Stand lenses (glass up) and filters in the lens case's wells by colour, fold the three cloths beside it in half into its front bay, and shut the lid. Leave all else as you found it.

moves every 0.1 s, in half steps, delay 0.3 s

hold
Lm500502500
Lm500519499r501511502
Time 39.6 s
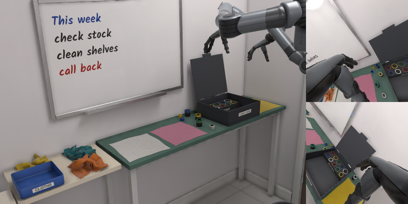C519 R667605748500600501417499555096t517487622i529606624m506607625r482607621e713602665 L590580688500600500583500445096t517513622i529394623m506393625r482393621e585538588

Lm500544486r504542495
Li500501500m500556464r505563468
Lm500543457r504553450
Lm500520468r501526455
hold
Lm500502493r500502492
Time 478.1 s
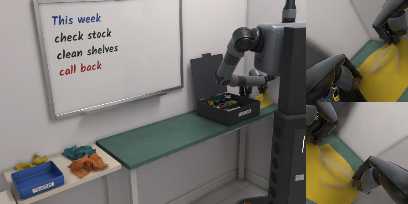C519 R695677798505600507436498577000t516537623i524552625m506550626r487548621e747622697 L657678773500600503539502408000t515459621i523453624m506455623r487452621e599618689

R500450498e502458500 L500450498e498460498
R500448498e502456500 L500448498e498458500
R500456498e500458500 L500456500e498458500
R500460500e500458500 L500460500e498458500
R500460500e500458500 L500460500e498458500
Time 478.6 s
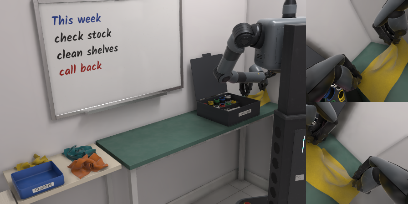C519 R695666798505600507436498577000t516537623i524552625m506550626r487548621e747613697 L657667773500600503539502408000t515459621i523453624m506455623r487452621e599609689

R500460500e500458500 L500460500e500458500
R500460500e500458500 L500460500e500460498
R500464500e498460500 L500464500e500460498
R500474500e496464500 L500474500e502462498
hold
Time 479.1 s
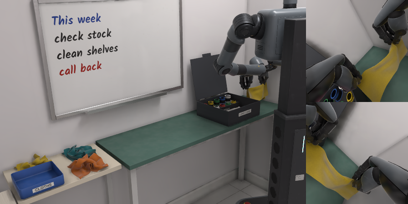C519 R695656798505600507436498577000t516537623i524552625m506550626r487548621e747602697 L657657773500600503539502408000t515459621i523453624m506455623r487452621e599598689

hold
hold
hold
hold
hold
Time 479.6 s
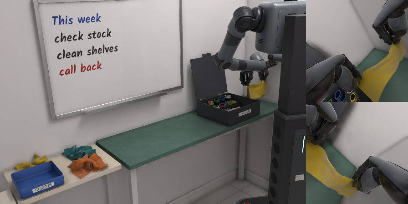C519 R695652798505600507436498577000t516537623i524552625m506550626r487548621e747597697 L657653773500600503539502408000t516459621i523453624m506455623r487452621e599593689

hold
hold
hold
hold
hold
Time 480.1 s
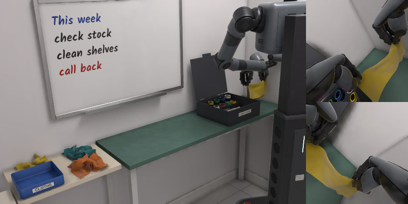C519 R695652798505600507436498577000t516537623i524552625m506550626r487548621e747597697 L657653773500600503539502408000t516459621i523453624m506455623r487452621e599593689

hold
hold
hold
hold
hold
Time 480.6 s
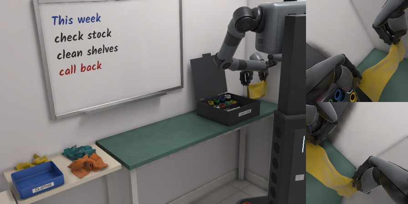C519 R695652798505600507436498577000t516537623i524552625m506550626r487548621e747597697 L657653773500600503539502408000t516459621i523453624m506455623r487452621e599593689

hold
R500490498 L498490498
R500480498 L498480496
R500470496 L498470494
R500460494 L496462492
R500448494 L494450492
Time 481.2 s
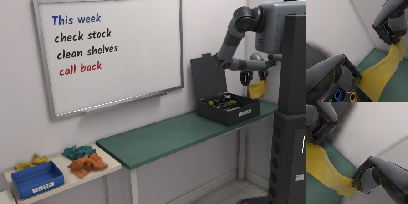C519 R694650798505600507436498577000t516537623i524552625m506550626r487548621e747597697 L657651772500600503539502408000t516459621i524453624m506455623r487452621e598593689

R498442494 L494440490
R496438492 L493438486e480490503
R495440486498500500500 L489442482
R483454473496500502500 L479456473498498500500
R471470461494498504500 L467472461498496500500
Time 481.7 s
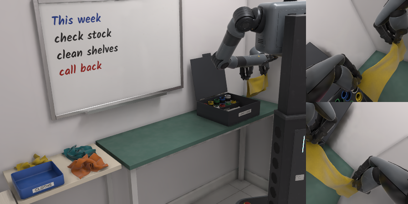C519 R694636796505600507436498577000t516537623i524552625m506550626r487548621e751596697 L656637770500600503539502408000t516459621i524453624m506455623r487452621e594592689

R464484455494498504500 L462484455498494500500
R462490453494498504500 L458490452498494502500
R462496451494498504500 L458496452496494502500
R462496453494498504500 L458498452496494500500e461498463
R460498455 L458498454498496500500
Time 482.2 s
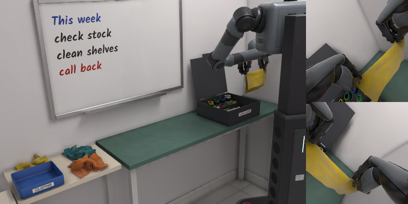C519 R687629786502600503435499576000t516537623i524552625m506550626r487548621e751597694 L647629759500600502542502409000t516459621i524453624m506455623r487452621e586593682

R456498454496498502500 L456500454500496502500
R456500456 L454502454
R454502456 L456502454498498500500
R454502456500498500500 L456502456498498500500
R453502458 L456502456
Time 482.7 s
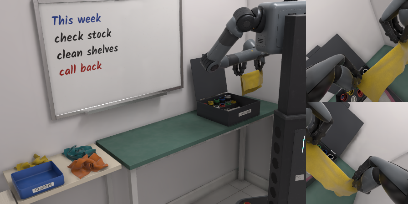C519 R677628775500600499434501575000t516537623i524552625m506550626r487548621e748600690 L637629748500600501545501411000t516458621i524453624m506455623r487452621e575592670

R453502458500498500500 L456504456500498500500e458478450
R453502458 L454504456e458472450
R453502458498498500500 L454504454500498500500e462470449
R454502456 L456502454e466468447
R454502456500498502500 L456502454500498502500e468464447
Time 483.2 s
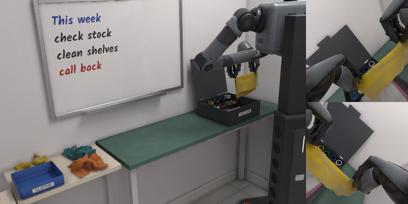C519 R664629763500600500433501574000t516537623i524552625m506550626r487548621e742603686 L625630736500600500547500412000t516458621i524452624m506455623r487452621e564587656

R453502458 L456504456e468458447
R453502458500496500500 L456504456498498500500e468452447
R455502458 L456504456498498500500e470448449
R459502464 L461502461500498500500e476450457
R467502471 L469502469500498500500e481456467
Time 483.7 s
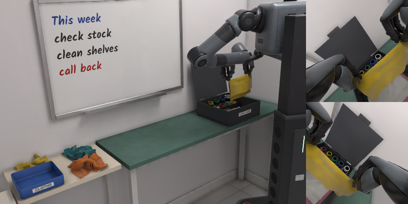C519 R650630750500600499432501573000t516537623i524552625m506550626r487548621e736605683 L611631723500600500548500412000t516458621i524452624m506455624r487452621e555576641

R477502477500498500500 L477502477
R485500485 L485500483
R490500492 L492500492
hold
hold
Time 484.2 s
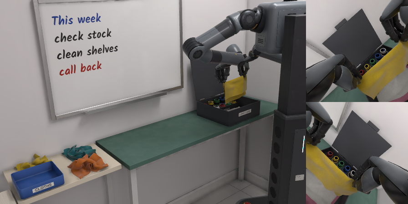C519 R642630743501600499431501572000t516537623i524552625m506550626r487548621e732606681 L604631715500600500549500413000t516458621i524452624m506455624r487452621e550565633

hold
hold
hold
hold
hold
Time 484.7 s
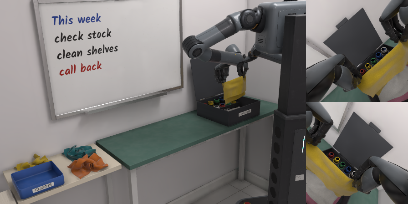C519 R641630743501600499431501572000t516537623i524552625m506550626r487548621e732606681 L603631714500600500549500413000t516458621i524452624m506455624r487452621e550565632

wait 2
R502506498 L500504498500498500500
R504512496498500500500 L502508496498498500500
R506516492496500498500 L504512492496498500500
R506518492496500498500 L506518492496500498500
R506524490496500496500 L508524490496500496500
R509528486494500496500 L510528488494500496500
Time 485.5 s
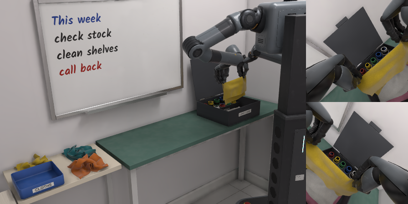C519 R642632742501600498431502572000t516537623i524552625m506550626r487548621e732606681 L603633713500600498550499413000t516458621i524452624m506455624r487452621e551566632

R511530486494500496500 L508530488494500496500
R511530486494500496500 L510530488494500496500
R511530486494500496500 L511530486494500496500
R508532488494500496500 L508530488494500496500
R506532490496500496500 L506532490496500496500e504508502
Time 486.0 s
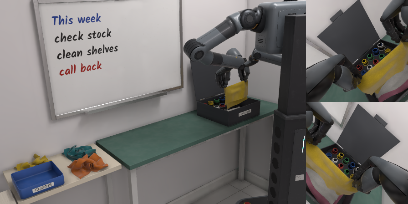C519 R644639739504600494431508572000t516537623i524552625m506550626r487548621e734607678 L606639711503600494550493414000t516458621i524452624m506455624r487452621e553570631

R506532492496500498500 L504534492496500496500
R504534494 L502534496
R504536496498500498500 L502534496
R502534498 L502534496498500500500
R502534498 L502534498
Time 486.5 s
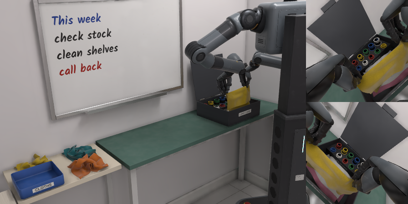C519 R646647736507599489431513572000t516537623i524552625m506550626r487548621e735607676 L608648708507599490550488414000t516458621i524452624m506455624r487452621e554572631

R500534496498500500500 L502532500
R502532496 L502532498500500498500
R502528498 L502530496
R502524498 L502524496t505477489i499514492m500503496r500496500
R502518498 L502518498
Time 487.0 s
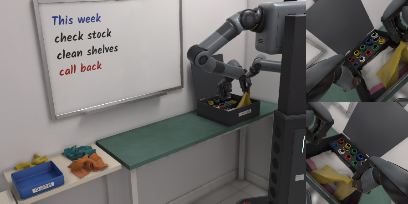C519 R647657735508599488432515571000t516537623i524552625m506550626r487548621e735607675 L608657707507599489550487414000t516458621i524452624m506455624r487452621e557577631

R500512498 L500512500t505474487i499516491m500504496
L500506500t503482491i499513494m500503498r500499500
R500502500 Lt502491495i499508496m500501499
Lt501499499i500504499m500499501
Lt500506501i500499500m500497501
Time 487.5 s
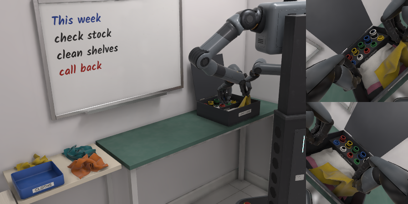C519 R647662735508599488432515571000t516537623i524552625m506550626r487548621e735608675 L608663707507599489549486414000t516456621i524450624m506452623r487448621e558579631

L500498500t499506501m500496502
R500494500 L496492498502500500500t499511502i501492502m500489503r499493501e492488502
R498488498502500500500 L492484494504500498500t499520502i502479503m500479502r498483501
R496480498 L488474488506500494500t500525501i503472501m500472500r498472500
R496474496502500500500 L485468483508498492500t501520500i502479499m500478499r498480499
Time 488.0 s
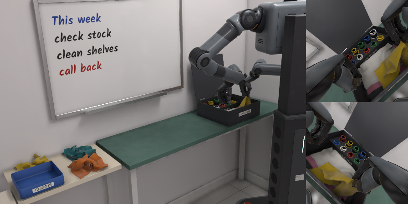C519 R647662735508599488432515571000t516537623i524552625m506550626r487548621e735607675 L608663707508599489550487414000t516462621i524448625m506449625r487448621e558578631

R494466496504500502500 L479460479510498490500i501486498m500487499
R492462494 L477458477514500489500i501495499m500495499r499494499
R492458494504502502500 L479464477514500487500i500498499
R492458494 L481474479515498485500t500500501r500497500
R490460494504500502500 L483480481515498483500e487436480
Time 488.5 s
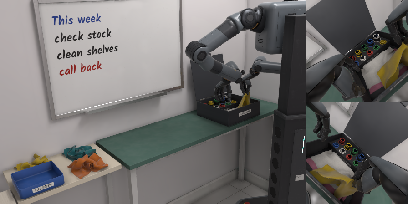C519 R646655734507599490431512572000t516537623i524552625m506550626r487548621e735607674 L604654703514599497549490414052t516488623i527419626m506419625r485422621e552564624

R488460494504500502500 L483484483515500483500m500501500
R488460494 L485486483515500485500i500501500
R490460494502502502500 L485488483515498485500
R490460492504502504500 L485490483513498482500
R488460492504502504500e503498516 L487490486513500482500
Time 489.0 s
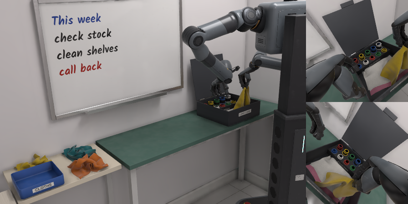C519 R643644732506600493432509573000t516537623i524552625m506550626r487548621e733608673 L600647698528595510549495413054t516488624i527419625m506418625r484418621e549548617

R488460492504502502500e509494532 L490492488515500483500e534504433
R490462494504502502500e503496526 L490492490515498483500e566530400
R492466496 L490494490511498484500e594550385
R492470496502500502500 L488496490508500488500
R492472496504502504500 L490498490508500488500e652582403
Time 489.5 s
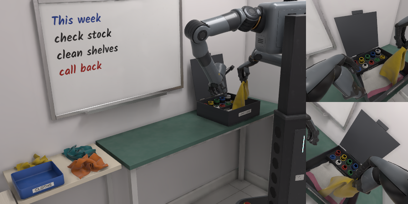C519 R640634730503600497433504574000t516537623i524552625m506550626r487548621e734607677 L597644695543587522548499413053t516488624i527419625m506419625r484418621e558547602

R494468496504502504500 L490500488509498486500e657580432
R494462498504502504500e497496516 L492498490511498482500e627562465
R494460500504502504500e505490534 L494496494513500482500e589544487
R494460502504502502500e501492530 L494498496513500482500e568538500
R494458502504502502500e491496516 L494500496513500480500
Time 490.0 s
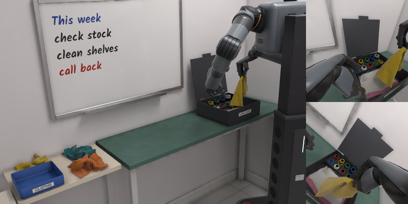C519 R638624729499600500434499575000t516537623i524552625m506550626r487548621e732607679 L595643692555578531549499413053t516488624i527419625m506419625r484418621e593565580

R494458500504502504500e488498510 L496502496513500480500
R496458500504502504500e490498510 L496502494511500480500
R496458500504502504500e493494522 L496502494511500480500
R496464502504502504500e499492530 L496502496509500484500
R498472502e501492528 L498502498507500486500
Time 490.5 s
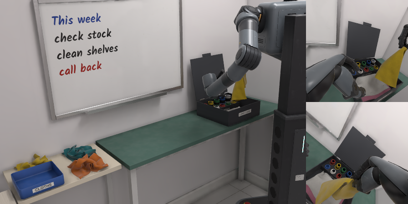C519 R636614730496600504436495576000t516537623i524552625m506550626r487548621e730606684 L594643691566564538549501413053t516488624i527419625m506419625r484418621e606574582

R498478502502500502500e499494518 L498502498506500490500
R498482500 L498502498504500492500
R500490498502500500500
hold
hold
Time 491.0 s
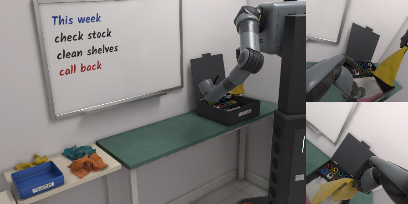C519 R636606730494600507437491577000t516537623i524552625m506550626r487548621e730604690 L594643690574552542549501413053t516488624i527419625m506419625r484418621e608577584

hold
hold
hold
R500500500
hold
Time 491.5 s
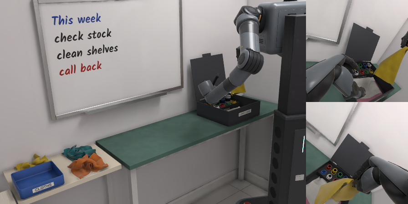C519 R636605730494600507437490577000t516537623i524552625m506550626r487548621e730604690 L594643690575551542549500413053t516488624i527419625m506419625r484418621e607577584

hold
hold
hold
hold
hold
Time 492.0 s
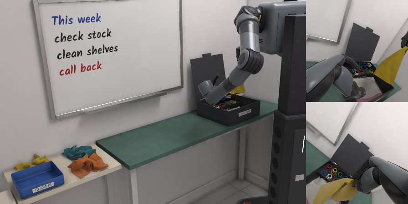C519 R635605730494600507437490577000t516537623i524552625m506550626r487548621e730604690 L594643690575551542549500413053t516488624i527419625m506419625r484418621e607577584

hold
hold
hold
hold
hold
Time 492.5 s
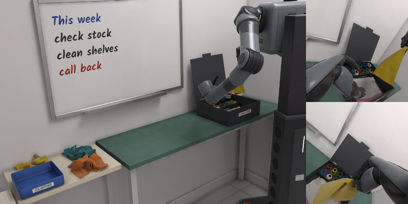C519 R635605730494600507437490577000t516537623i524552625m506550626r487548621e730604690 L594643690575551542549500413053t516488624i527419625m506419625r484418621e607577584

hold
hold
hold
hold
hold
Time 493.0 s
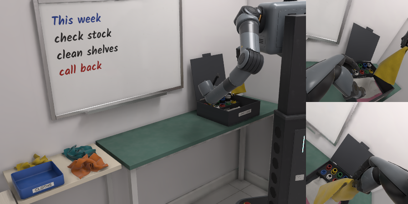C519 R635605730494600507437490577000t516537623i524552625m506550626r487548621e730604690 L594643690575551542549500413053t516488624i527419625m506419625r484418621e607577584

hold
hold
hold
R500496500500502500500 L498506496502502500500
R500492500500504500500 L496512492506504500500
R498486500500508502500e494496510 L495522486508506500500
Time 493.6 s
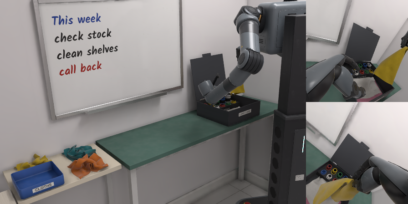C519 R636605730494600507437490577000t516537623i524552625m506550626r487548621e730604690 L594643690575551542549500413053t516488624i527419625m506419625r484418621e607577584

R498482498502510502500e493494518 L493530480510506500500
R498476498502512500500e489492522 L491536478512508502500
R498472498502514500500e483490521 L491540476514510503500
R496470498502514502500e481490521 L493540478516510505500
R496472498502514502500e481490523 L497538482516508507500
